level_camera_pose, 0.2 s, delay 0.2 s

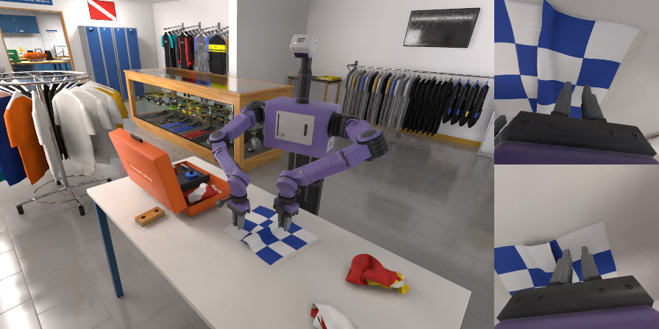R -21 727 981, 0 100 0, -66 0 75, 21. L 171 710 954, 0 100 1, 66 0 -75, 22. Base. Camera 776, 1 41 91, 100 -2 0
R495682495500600500434500575021 L543677489500600501566500425022 B500500500

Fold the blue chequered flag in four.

R493685498500600500434500575021 L533682471500600500566500425019
